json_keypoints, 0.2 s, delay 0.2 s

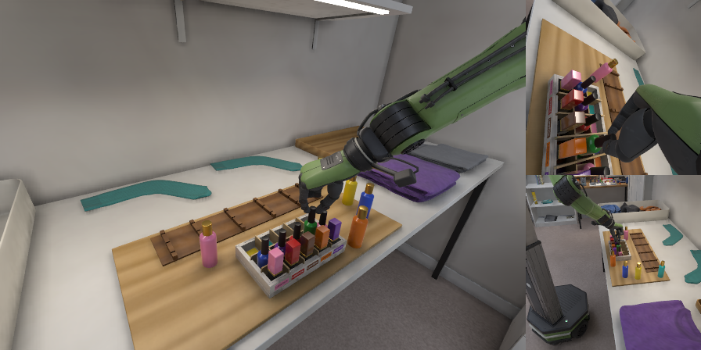R 277 -452 127, 4 -26 -96, 100 6 3, 2, tips 15 34 124, 16 58 126, 7 45 62, -10 43 56. Base. Camera 343 -13 418, 9 -89 -45, -99 -11 3
{"arm": {"points": [271.8, -420.6, 242.4, 265.5, -452.5, 126.3, 287.9, -451.2, 126.9], "thumb": [15.1, 34.0, 124.1], "index": [15.8, 57.8, 125.7], "middle": [6.7, 45.0, 62.4], "ring": [-10.3, 43.2, 55.5]}, "base": [0.0, 0.0, 0.000]}

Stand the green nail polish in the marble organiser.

{"arm": {"points": [274.1, -420.8, 217.6, 266.7, -451.8, 101.5, 286.7, -452.1, 102.1], "thumb": [16.3, 47.4, 120.1], "index": [18.0, 45.1, 120.4], "middle": [6.7, 45.0, 62.2], "ring": [-10.3, 42.8, 55.7]}}
